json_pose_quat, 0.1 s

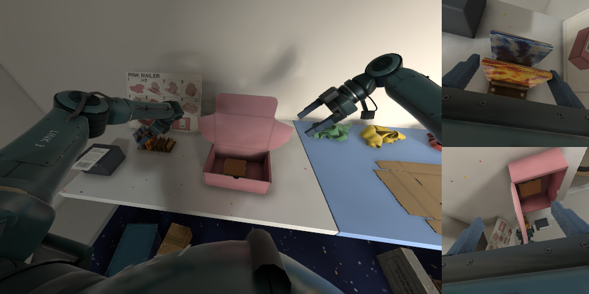R 586 -163 223, -6 61 -79, -100 -3 5, 108. L 577 480 73, -6 76 -64, 100 9 1, 108. Base. Head 13 42. Camera 111 19 494, 72 17 -67, 23 -97 0
{"right": {"position": [0.586, -0.163, 0.223], "rotation": [0.209, -0.673, 0.664, 0.250], "gripper": 0.108}, "left": {"position": [0.577, 0.480, 0.073], "rotation": [0.308, -0.608, -0.672, -0.289], "gripper": 0.108}, "base": [0.000, 0.000, 0.000], "head": [0.228, 0.734]}

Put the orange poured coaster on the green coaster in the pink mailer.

{"left": {"gripper": 0.082}}
